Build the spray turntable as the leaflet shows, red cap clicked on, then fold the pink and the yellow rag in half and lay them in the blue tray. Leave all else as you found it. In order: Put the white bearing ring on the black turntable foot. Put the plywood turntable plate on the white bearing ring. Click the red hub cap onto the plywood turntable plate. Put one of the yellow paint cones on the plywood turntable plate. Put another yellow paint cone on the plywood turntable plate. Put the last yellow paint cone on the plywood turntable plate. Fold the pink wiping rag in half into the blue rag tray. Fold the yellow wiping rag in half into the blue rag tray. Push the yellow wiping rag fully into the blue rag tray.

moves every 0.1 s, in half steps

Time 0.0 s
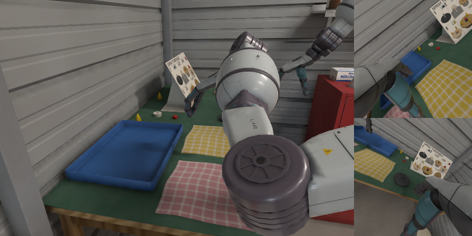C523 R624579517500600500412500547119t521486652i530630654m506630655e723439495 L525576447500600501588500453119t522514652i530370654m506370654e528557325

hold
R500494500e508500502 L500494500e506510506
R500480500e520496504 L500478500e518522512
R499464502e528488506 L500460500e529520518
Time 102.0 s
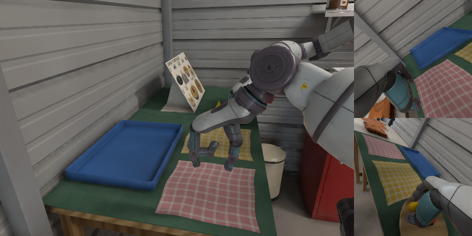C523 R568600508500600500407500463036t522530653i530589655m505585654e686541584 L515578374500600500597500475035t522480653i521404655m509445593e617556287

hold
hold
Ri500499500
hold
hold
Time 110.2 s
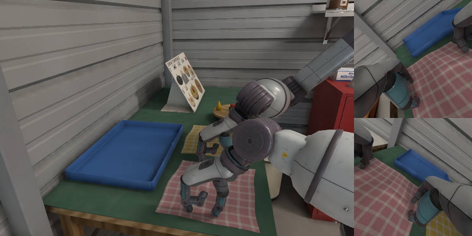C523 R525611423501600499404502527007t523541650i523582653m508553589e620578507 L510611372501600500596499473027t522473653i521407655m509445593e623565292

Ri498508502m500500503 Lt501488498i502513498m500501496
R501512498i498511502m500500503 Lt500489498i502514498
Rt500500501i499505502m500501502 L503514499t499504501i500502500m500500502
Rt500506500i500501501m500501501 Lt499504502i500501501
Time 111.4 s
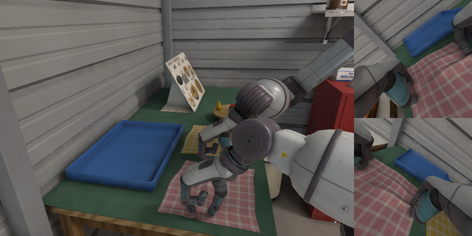C523 R525611423502600499404502527000t523548650i524575652m509554586e620578506 L510611372502600500596498473011t522462652i522415655m509445591e623565292

Rt500495502i500500501m500500496 Lt501487497i503517496m500500496
R504514497t500495502i500501501m500500496 L505514498m500500496
Rt500496502i500502501m500501497 Lt499514504i499492503m500501504
Rt499497501i499503501m500501500 L501510498i498487504
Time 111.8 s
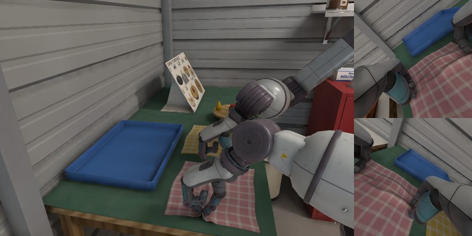C523 R525611423502600499404502527003t522542652i524576653m509555581e620578506 L510611372502600500596498473000t522453651i525428652m509446588e623565292

Rm500500503 Li497485504
Rt500498500m500499505 Lt499508501i497485503m499499502
Rt500498501i500502501m500499505 Lt500506501i497484504
Ri500503501m500500504 Lt500505501i497483504m500499501
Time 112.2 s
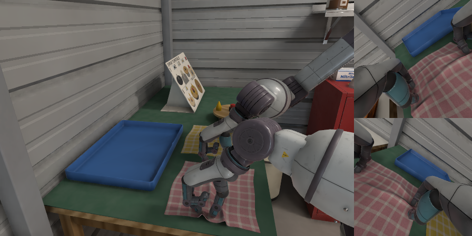C523 R525611423502600499404502527005t522540652i524577653m509554586e620578506 L511611372503600500596497473010t521466653i524425653m508446593e623565292

R500512500m500500503 L496510498i497482503
R500506500t500498500m500500503 L496506498498500499500t500499500i497481503
R497502501t500501499i500499500 L495504497t500492499i499498501
Rt500506498i500495499m500500499 Lt500491499i501505500
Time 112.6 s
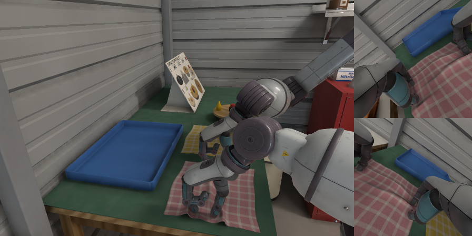C523 R525611423503600499404503527006t522540653i524578654m509554590e620578506 L511610372503600499596497473014t521466654i523417656m509445593e623565292

Rt501509498i501492499m500500496 Li501508499
Ri501494499 Lt500496500i501508499
Ri501495499m500500496 Lt500497500i501507499
Rt500503499i500496499m500500496 Lt500497500i501506500
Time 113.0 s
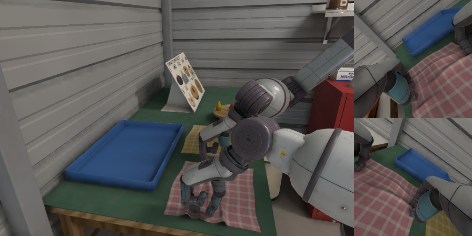C523 R525611423503600499404503527000t522548651i525571653m509554585e620578506 L510610372503600499596497473003t521458653i524425655m509445593e623565292

Rt500503500m500500496 L502506501t500496500i501505500
Rm500500496 L502506501t500496500i501506500
Ri500497500m500501497 Lt500496500i501507499
Rt500503499 Lt500496500i501508499
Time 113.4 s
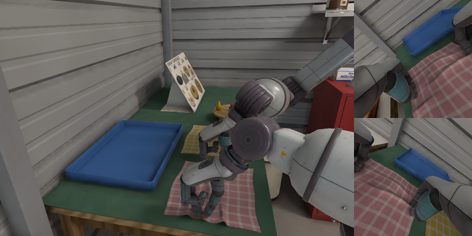C523 R525611423503600499404503527000t522549651i525570653m509554580e620578506 L510610372503600499596497473000t522454653i524429656m509445593e623565292

Rt500504499i501496499m500502498 Lt500496500i501508499
Rt500505499i501495499m500501499 Lt500496500
Lt500496500i501507498
Rt500505499 Lt500495500
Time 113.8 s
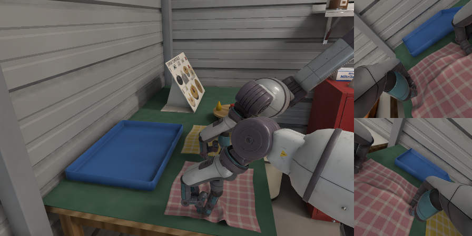C523 R525611423503600499404503527000t522549652i525569654m509556579e620578506 L510611372503600499596497473000t522451654i525434656m509445593e623565292

Rt500506498i501494498 Lt500494500
Lt500495498i501506498m500500499
Lt501491496i502511496m500501496
Rt500506498 Lt501488495i502514495
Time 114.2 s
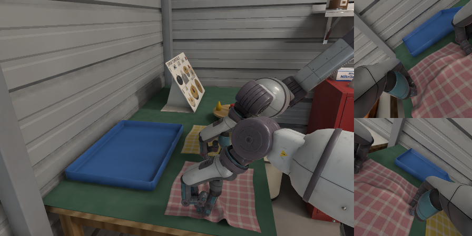C523 R525611423503600499404503527000t522549652i525569654m509556579e620578506 L510611372503600499596497473000t521449654i525434655m509446592e623565292

Lm500500496
R501504498 Lm500500496
Lm500500496
Lm500500496
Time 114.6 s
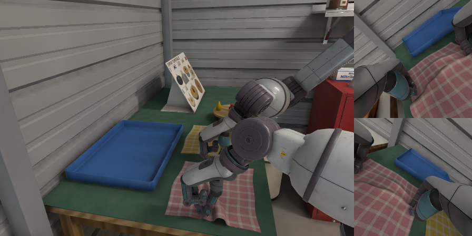C523 R525611423503600499404503527000t522549652i525569654m509556579e620578506 L510611372503600499596497473000t521449653i525434655m509446586e623565292

Lm500500496
Lm500500496
Lm500500496
R499496497 L502498501m500499497
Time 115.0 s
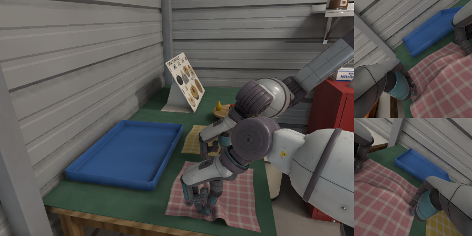C523 R525611423503600499404503527000t522549652i525569654m509556579e620578506 L510611372503600499596497473000t521449653i525434655m509446582e623565292

R499486497 L502488501m500499498
R500474500 L499476497m500499499
R501470503 L499472497m500499499
R503476504 L499476497
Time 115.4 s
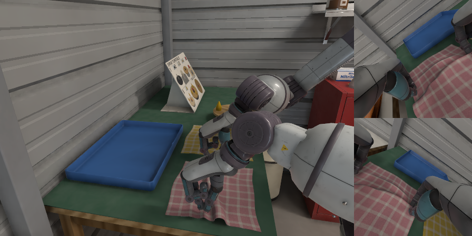C523 R525606423503600499404503527000t522549652i525569654m509556579e619577506 L510606372503600499596497473000t521449653i525434655m509444579e622564291

R501484503 L499482497
R499490502 L497490496t501489497i502511497
Lt500497499i501504499m500500499
L500500500t500498499i501503499m500501503
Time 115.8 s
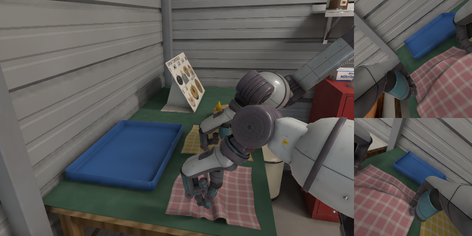C523 R525604424503600499404503527000t522549652i525569654m509556579e618576506 L510604371503600499596497473000t521449653i525434655m509444579e621563291

Lt500499499i500502500m500501506
Lt500497498i500503499m500501508
Li501504499
Lt501497499i501502499
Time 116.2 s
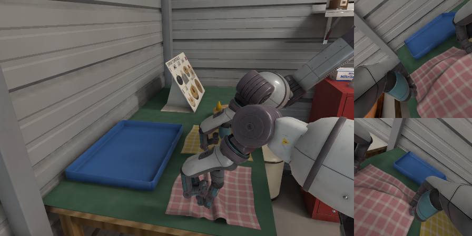C523 R525604423503600499404503527000t522549652i525569654m509556579e618576506 L510604371503600499596497473000t521451653i525435655m509445585e621563291

R500506500 Lt501501500i500496501m500500502
R499514497 Lt500514501i498483502m500500503
R500520496 Lt499527500i496471501m500500505
R499520497 Lt500527500i497470500m500500505
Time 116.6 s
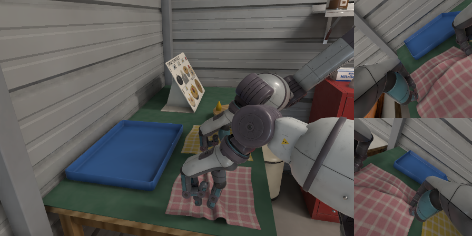C523 R525606423503600499404503527000t522550652i525569654m509556579e619577506 L510604371503600499596497473011t521465654i524421658m509446590e621563291

R500516500e501500503 Li498481497
Lt501506499
hold
hold
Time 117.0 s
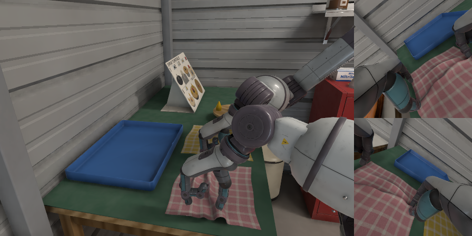C523 R525608423503600499404503527000t522550652i525569654m509556579e619577506 L510604371503600499596497473036t521481653i522403655m509446593e621563291

hold
Li500501500
R500500500 Lt500500501
R500498500
Lt500499500
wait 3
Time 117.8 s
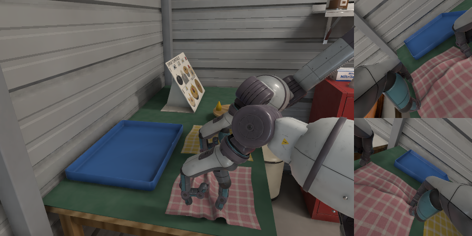C523 R525608423503600499404503527000t521550652i525569654m509556579e619577506 L510604371503600499596497473035t522480653i522403655m509446593e621563291

hold
L513512498
L523522496
L519524499
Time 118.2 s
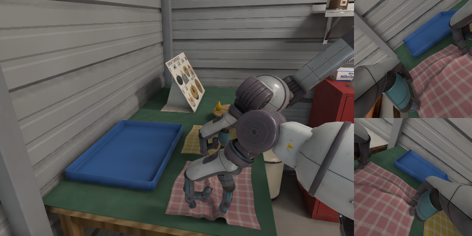C523 R525608423503600499404503527000t521550652i525569654m509556579e619577506 L513607371503600499596497473035t522480653i522403655m509446593e623563290

L506520501
L500516500
L498510499
L500504500
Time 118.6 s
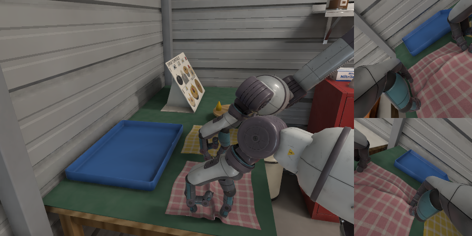C523 R525608423503600499404503527000t521550652i525569654m509556579e619577506 L513610371503600499596497473035t522480653i522403655m509446593e625564290

hold
hold
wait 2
L500502500
L500508500
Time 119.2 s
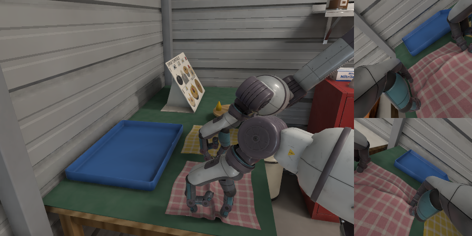C523 R525608423503600499404503527000t521550652i525569654m509556579e619577506 L513610371503600499596497473035t522480653i522403655m509446593e625564290

L500512500
L500514500
L503516499
L503514499
